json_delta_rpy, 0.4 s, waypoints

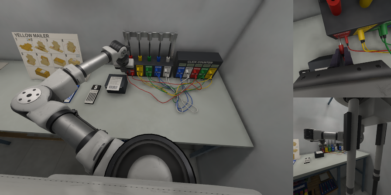R 807 167 88, 37 -2 -93, -1 -100 1, 14. Base. Head 4 54. Camera 243 5 585, 59 4 -81, 6 -100 0

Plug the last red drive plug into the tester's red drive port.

{"arm": {"position": {"x": 22.9, "y": -0.2, "z": -0.7}, "rotation": {"roll": 0.1, "pitch": 0.0, "yaw": 0.0}, "grip": 0.00}, "base": {"forward": 0.1, "left": 0.0, "turn_left": 0.0}, "head": {"pan": -0.2, "tilt": -0.1}}
